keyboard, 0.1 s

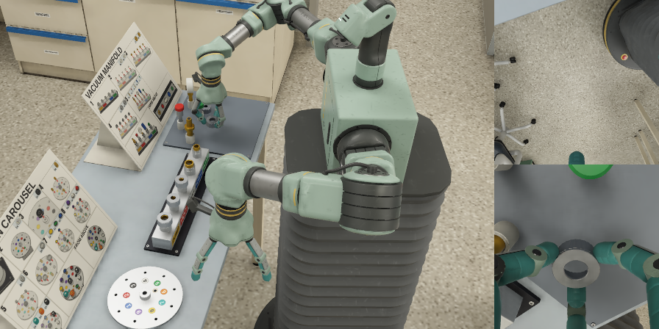R -101 1275 1583, 0 100 1, 99 0 12, 35, tips 0 -26 145, 22 12 145, -22 13 146. L -23 1028 820, 0 100 0, 0 0 100, 142, tips 0 82 147, 71 -41 147, -71 -41 147. Base. Camera 2190, 1 68 73, 100 -1 0

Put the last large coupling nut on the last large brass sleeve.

R> a1 r7 s3 q4 x15
